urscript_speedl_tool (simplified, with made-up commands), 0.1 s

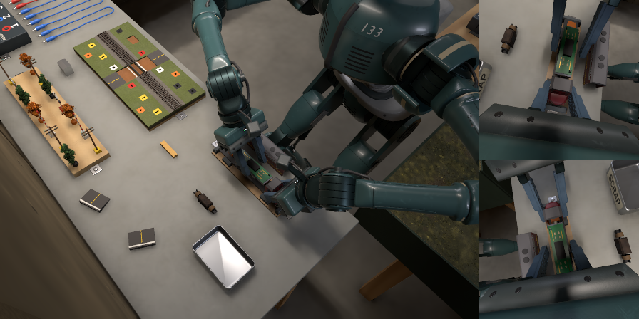R 59 730 453, 33 87 -36, -74 0 -67, 42. L 111 748 393, -40 81 43, 74 1 68, 34. Camera 789, 3 84 54, 100 -4 0

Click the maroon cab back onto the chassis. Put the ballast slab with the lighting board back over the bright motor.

right: speedl(in_tool([0.003, 0.002, -0.005, 0.00, 0.00, 0.00]), a=5)
right: rq_move(158)
left: speedl(in_tool([0.029, 0.000, -0.041, 0.00, 0.00, 0.00]), a=5)
left: rq_move(195)
